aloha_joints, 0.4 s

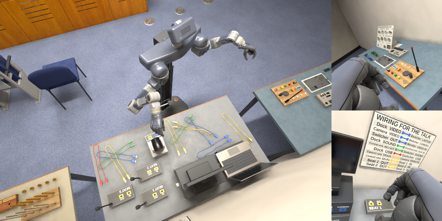R joints 87 65 -39 121 46 -97 50, 410 -467 432, 47 -3 -88, 61 -72 34, 17, tips 15 24 124, 15 69 125, 6 43 75, -10 41 66, -21 39 59. L joints 90 68 -43 121 48 -93 53, 411 470 431, 47 3 -88, -60 -72 -34, 17, tips 15 -24 124, 15 -69 125, 6 -44 74, -10 -40 66, -21 -39 59. Torso joints 664. Base. Camera 671 -680 1477, -32 28 -90, 67 74 0
[1.578, 1.192, -0.751, 2.109, 0.842, -1.631, 0.917, 0.18, 0.015, -0.024, 0.124, 0.015, -0.069, 0.125, 0.006, -0.044, 0.074, -0.010, -0.040, 0.066, -0.021, -0.039, 0.059, 1.512, 1.139, -0.677, 2.113, 0.795, -1.692, 0.865, 0.17, 0.015, 0.024, 0.124, 0.015, 0.069, 0.125, 0.006, 0.043, 0.075, -0.010, 0.041, 0.066, -0.021, 0.039, 0.059, 0.664, 0.000, 0.000, 0.000]

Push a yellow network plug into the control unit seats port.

[1.577, 1.193, -0.751, 2.109, 0.841, -1.631, 0.918, 0.18, 0.015, -0.024, 0.124, 0.015, -0.069, 0.125, 0.006, -0.044, 0.074, -0.010, -0.040, 0.066, -0.021, -0.039, 0.059, 1.467, 1.108, -0.738, 2.165, 0.670, -1.760, 1.020, 0.16, 0.015, 0.025, 0.124, 0.015, 0.068, 0.125, 0.006, 0.043, 0.075, -0.010, 0.040, 0.066, -0.022, 0.039, 0.060, 0.664, 0.000, 0.000, 0.000]
